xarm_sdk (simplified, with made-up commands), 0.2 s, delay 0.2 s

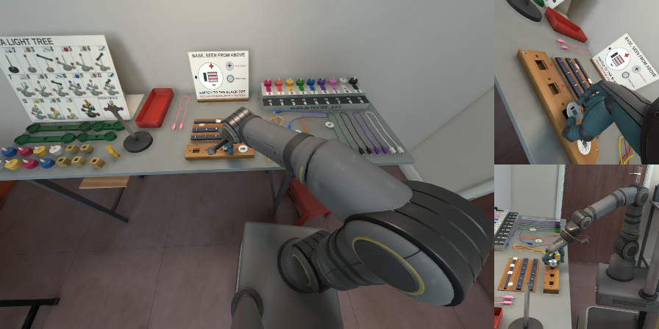R 378 271 36, 2 1 -100, 87 49 2, 16, tips 14 19 90, 14 59 92, 5 37 56. Base. Camera 10 166 479, 56 5 -83, 9 -100 0
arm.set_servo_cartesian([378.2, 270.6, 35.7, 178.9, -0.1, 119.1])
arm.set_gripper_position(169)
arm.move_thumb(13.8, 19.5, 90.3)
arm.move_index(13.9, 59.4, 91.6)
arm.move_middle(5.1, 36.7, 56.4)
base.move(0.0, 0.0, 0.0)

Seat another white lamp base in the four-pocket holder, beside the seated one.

arm.set_servo_cartesian([380.1, 269.9, 26.9, 178.7, -0.4, 120.3])
arm.set_gripper_position(13)
arm.move_thumb(13.8, 23.2, 89.3)
arm.move_index(14.8, 55.9, 90.7)
arm.move_middle(5.1, 36.6, 57.0)
base.move(0.0, 0.2, 0.0)
